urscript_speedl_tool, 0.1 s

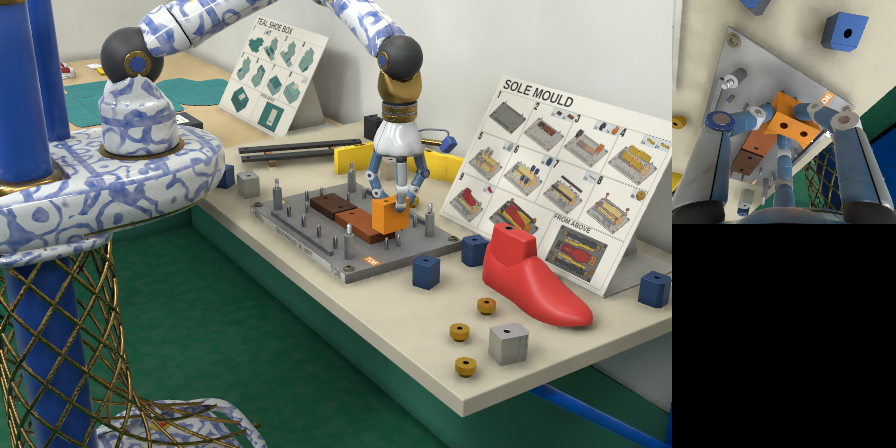R 101 559 1391, 0 100 0, -85 0 -53, 27, tips 0 -21 146, 18 10 146, -19 11 145. Base. Camera 1487, -1 40 92, 100 1 0

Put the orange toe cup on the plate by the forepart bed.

speedl(in_tool([-0.003, -0.008, 0.062, -0.07, 0.09, 0.19]), a=5)
rq_move(233)
set_thumb([0.000, 0.000, 0.000])
set_index([0.000, 0.000, 0.000])
set_middle([0.000, 0.000, 0.000])
set_base([0.000, 0.000, 0.00])
